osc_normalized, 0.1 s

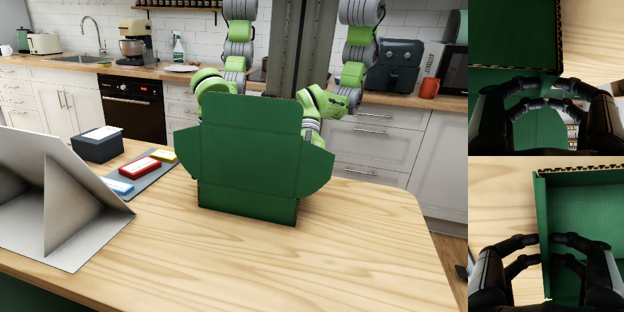R 540 -119 901, 1 0 -100, -2 100 0, 12, tips 18 -15 130, 18 13 130, -18 13 130, -18 -14 130. L 533 124 933, 74 8 -67, -11 99 -1, 15, tips 18 15 130, 18 -15 131, -18 -9 129, -18 11 129. Base. Camera 1168 159 1309, -85 -29 -44, -33 94 3

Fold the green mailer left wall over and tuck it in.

[-0.007, -0.043, 0.123, 0.000, 0.000, 0.000, 0.52, 0.000, -0.006, 0.001, 0.000, 0.009, 0.002, 0.000, 0.000, 0.000, 0.000, -0.008, 0.002, 0.001, 0.001, 0.019, 0.001, 0.030, 0.000, 0.53, 0.000, 0.000, 0.000, 0.000, -0.006, -0.001, 0.000, -0.009, 0.002, 0.000, 0.009, 0.000, 0.000, 0.000, 0.000]
